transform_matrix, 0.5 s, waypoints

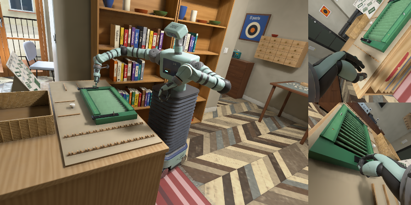R 571 -372 68, 0 0 -100, 72 69 0, 0, tips 27 66 79, 22 90 102, 5 34 54. L 538 325 191, 0 0 -100, -91 42 0, 12, tips 12 -27 104, 20 -51 105, 6 -52 105. Base. Camera 1319 934 600, -69 -60 -40, -70 71 13
right matrix: -0.695 0.719 0.003 0.571 0.719 0.695 -0.005 -0.372 -0.006 -0.001 -1.000 0.068; gripper: 0.000; thumb: 0.027 0.066 0.079; index: 0.022 0.090 0.102; middle: 0.005 0.034 0.054
left matrix: -0.419 -0.908 0.004 0.538 -0.908 0.419 0.002 0.325 -0.003 -0.003 -1.000 0.191; gripper: 0.012; thumb: 0.012 -0.027 0.104; index: 0.020 -0.051 0.105; middle: 0.006 -0.052 0.105
base: 0.000 0.000 0.000

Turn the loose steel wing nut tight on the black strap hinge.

right matrix: -0.700 0.714 0.001 0.598 0.714 0.700 -0.002 -0.356 -0.002 -0.001 -1.000 0.068; thumb: 0.028 0.065 0.080; index: 0.025 0.092 0.102
left thumb: 0.013 -0.027 0.104
base: 0.000 -0.001 -0.001
